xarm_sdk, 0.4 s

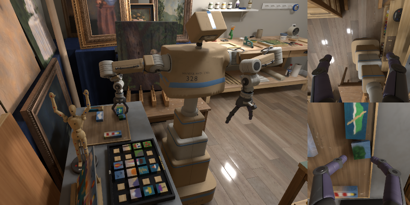R -152 -505 811, 1 -1 -100, 11 99 0, 56, tips 0 -36 146, 0 36 147. L 393 104 1024, 0 0 -100, 0 -100 0, 126, tips 0 75 146, 0 -74 147. Base. Camera 1136 -596 1648, -83 23 -50, 25 97 2
right.set_servo_cartesian([-152.1, -505.2, 810.7, -179.7, 0.5, 173.5])
right.set_gripper_position(379)
right.move_thumb(0.0, -36.5, 146.2)
right.move_index(0.0, 36.3, 146.9)
left.set_servo_cartesian([392.8, 104.4, 1023.9, -179.9, 0.0, 0.0])
left.set_gripper_position(850)
left.move_thumb(0.0, 74.6, 146.0)
left.move_index(0.0, -74.1, 146.5)
base.move(0.0, 0.0, 0.0)

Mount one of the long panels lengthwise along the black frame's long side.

right.set_servo_cartesian([-150.6, -505.5, 810.9, -179.7, 0.5, 173.5])
right.set_gripper_position(380)
right.move_thumb(0.0, -35.9, 146.2)
right.move_index(0.0, 36.6, 146.9)
left.set_servo_cartesian([393.9, 104.6, 1023.5, -179.9, 0.1, 0.0])
base.move(-91.9, 0.1, -0.1)
